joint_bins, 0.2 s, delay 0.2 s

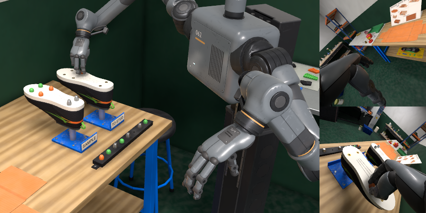R joints 60 114 -112 86 -9 54 63, 377 -548 194, 0 0 -100, 62 79 0, 7, tips 9 32 122, 24 51 123, 6 58 124, -14 43 56. L joints -6 51 42 131 65 -102 10, 409 475 382, 0 0 -100, -100 0 0, 96, tips 17 13 122, 29 -106 123, 6 -107 125, -18 -107 121. Torso joints 746. Base. Camera 879 1078 978, -42 -77 -49, -89 45 5

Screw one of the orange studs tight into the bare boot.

129 134 131 133 123 129 132 22 124 120 130 128 129 129 128 132 130 128 127 128 127 127 130 128 129 128 127 255 128 128 128 128 128 128 128 128 128 128 128 128 128 128 128 128
